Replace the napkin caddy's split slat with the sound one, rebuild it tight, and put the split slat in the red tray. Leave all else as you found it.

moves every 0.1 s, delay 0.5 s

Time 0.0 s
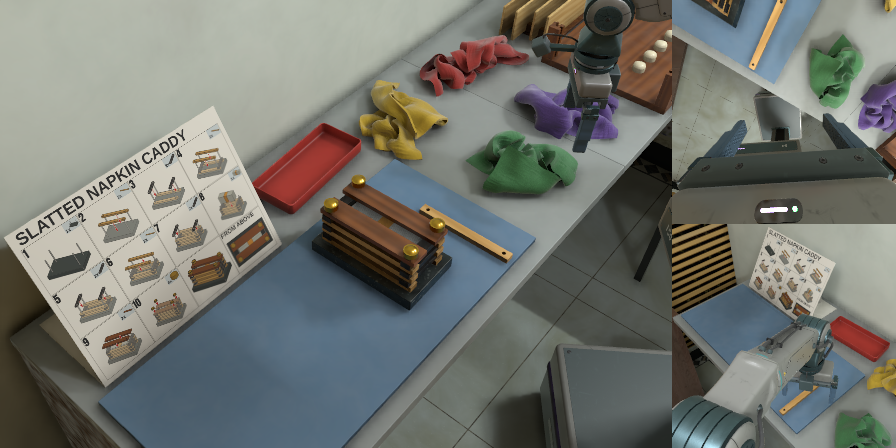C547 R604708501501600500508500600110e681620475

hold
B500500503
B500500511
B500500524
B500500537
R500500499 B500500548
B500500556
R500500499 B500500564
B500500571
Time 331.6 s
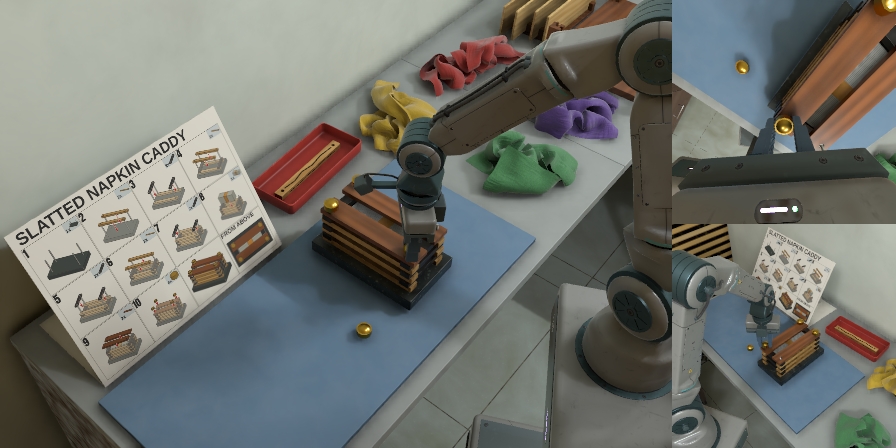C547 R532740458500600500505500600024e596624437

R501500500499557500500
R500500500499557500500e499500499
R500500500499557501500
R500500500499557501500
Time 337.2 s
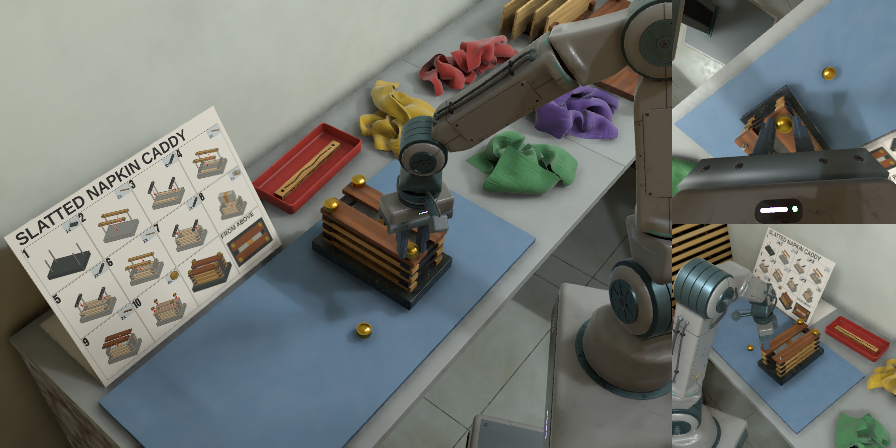C547 R533740458500600500403500475024e599626446

R500501500499556500500
R500501500499557500500
R500501500499557500500
R499501500499557500500
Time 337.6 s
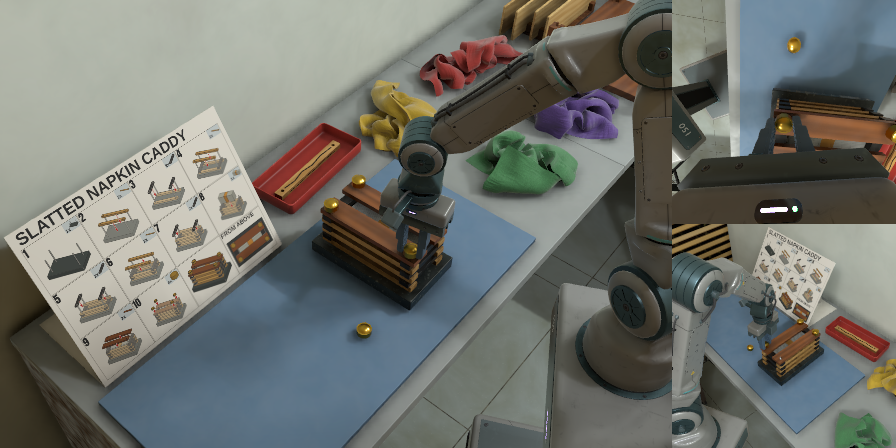C547 R533740458500600500417500555024e597625440

R499501500499557500500
R500501500498557500500
R500501501498557500500
R500501501499557500500
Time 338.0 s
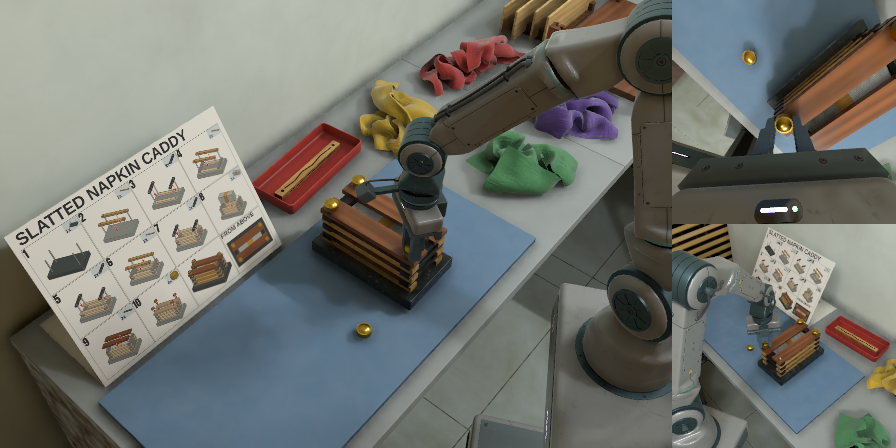C547 R533740458500600501495499600024e596624436

R500501501499557500500
R500501501499557500500e499500499
R500501501500557500500
R500501501500557500500
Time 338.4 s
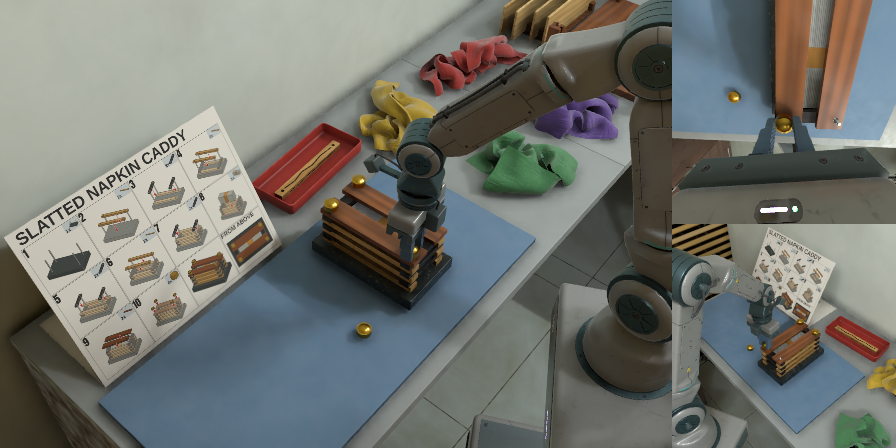C547 R533740458500600501563499578024e595624434

R500501501500557500500
R500502501499557500500
R500502501499557500500
R501502501500553500500
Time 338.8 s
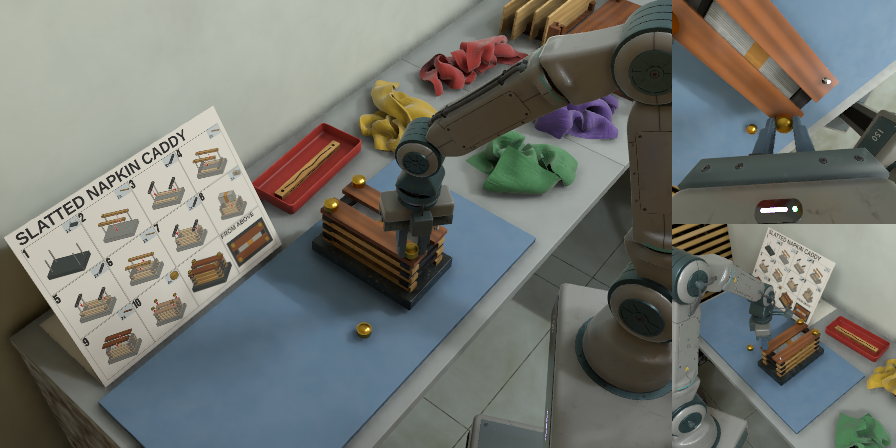C547 R533740458500600500600500506024e594624432

R501502501500534500500
R501501501500513500500
hold
hold
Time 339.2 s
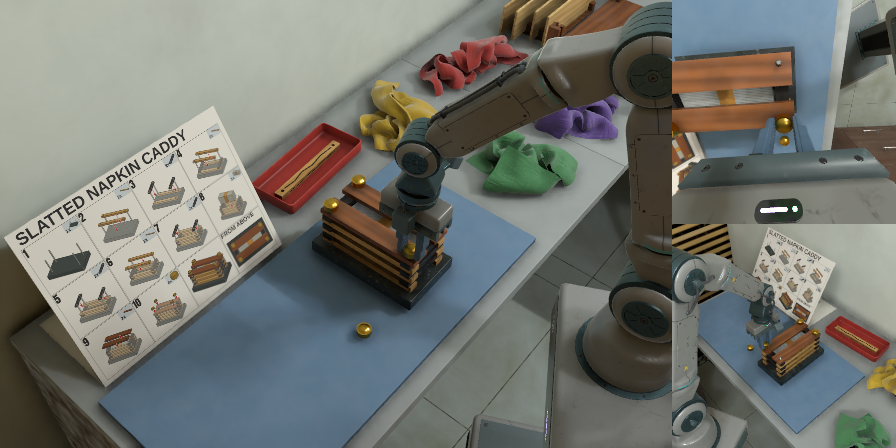C547 R533740458500600500564500423024e592624430

R501501501500496500511
R501501501500489500500
R500501500500470500500
R500501500500453500500
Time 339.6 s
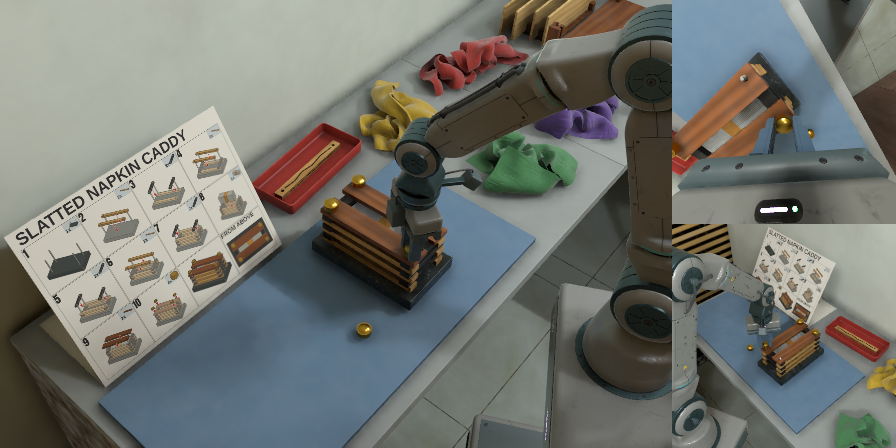C547 R532740458500600500528500404024e592624429

R500500500500445500500
R500500500500443500500
R500500500501443500500e504500507
R500500500501443500500
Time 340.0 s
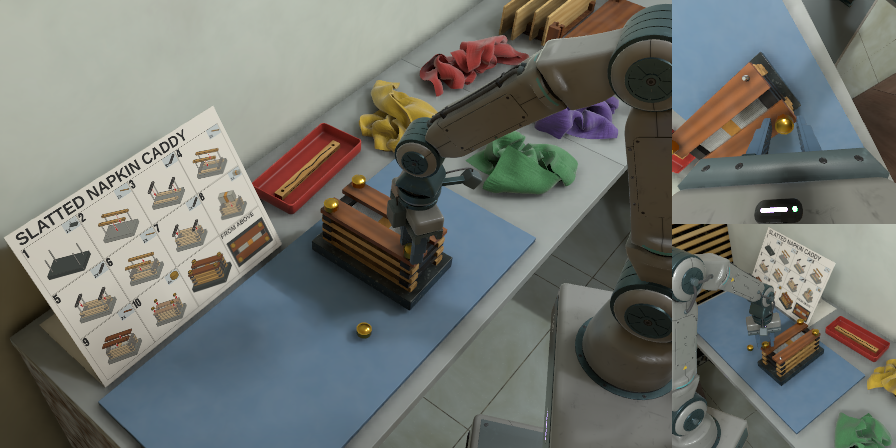C547 R533740458500600500538500408035e592624430

R500500500500443500500
R499500500500443500500
R500500500500443500500
R500499500500443500500
